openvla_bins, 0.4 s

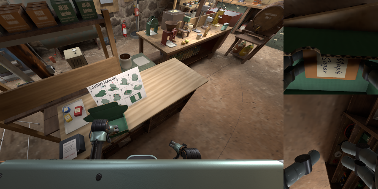R 248 395 709, -3 34 94, -77 -61 19, 30, tips 0 -24 146, 12 23 147, -12 23 147. L -233 279 706, -6 48 88, -94 27 -21, 70, tips 0 45 145, 12 -41 146, -12 -41 147. Base. Head 0 53. Camera 1619, 0 -60 -80

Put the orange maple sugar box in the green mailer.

128 128 128 128 128 128 61 128 128 128 128 128 128 128 128 128 128 128 128 128 128 128 159 128 145 130 128 114 129 128 113 129 128 128 128 128 128
